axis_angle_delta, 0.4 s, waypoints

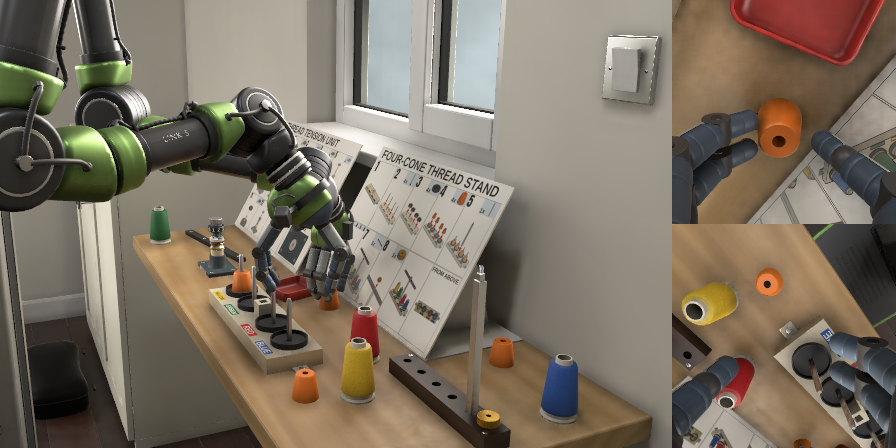R 323 -155 155, 0 0 -100, -87 50 0, 66, tips 0 -42 145, 12 41 147, -12 41 147. L 464 104 36, 0 1 -100, 82 57 1, 38, tips 0 29 146, 12 -27 147, -12 -26 147. Base. Camera 28 -1095 513, 33 90 -27, 94 -34 1

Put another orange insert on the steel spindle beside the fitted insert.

right position: 0.0 0.0 0.0; gripper: 6.6; thumb: 0.0 0.0 0.0; index: 0.0 0.1 0.0; middle: 0.0 0.1 0.0
left position: -0.1 0.0 -0.9; rotation: -0.54 -0.84 -0.10 0.1; gripper: 2.3; thumb: 0.0 -0.9 0.0; index: 0.0 0.8 0.0; middle: 0.0 0.8 0.0
base: 0.0 0.0 0.0
